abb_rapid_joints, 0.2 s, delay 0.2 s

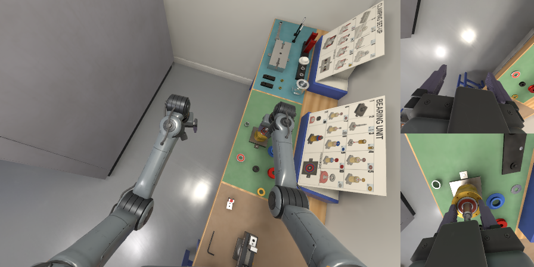R joints 24 3 8 62 11 -87 0, 559 -338 109, 0 0 -100, -34 -94 0, 52. L joints 19 -5 -21 86 8 -106 14, 513 83 217, 0 0 -100, 0 -100 0, 94. Torso joints 681. Base. Camera 216 1 928, 36 1 -93, 2 -100 0
T_ROB_R: MoveAbsJ [24.3,3.0,8.5,62.4,11.0,-86.7,-0.3], vmax, fine, tool0;
T_ROB_R: g_MoveTo 52.2;
T_ROB_L: MoveAbsJ [19.4,-5.2,-20.9,86.0,8.0,-106.1,13.6], vmax, fine, tool0;
T_ROB_L: g_MoveTo 94.0;
Set_torso [681.0];
Set_base [0.0,0.0,0.0];

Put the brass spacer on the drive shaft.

T_ROB_R: MoveAbsJ [22.9,3.0,8.4,64.9,11.2,-87.9,-0.4], vmax, fine, tool0;
T_ROB_R: g_MoveTo 61.6;
T_ROB_L: MoveAbsJ [19.4,-5.2,-20.9,86.1,8.0,-106.2,13.7], vmax, fine, tool0;
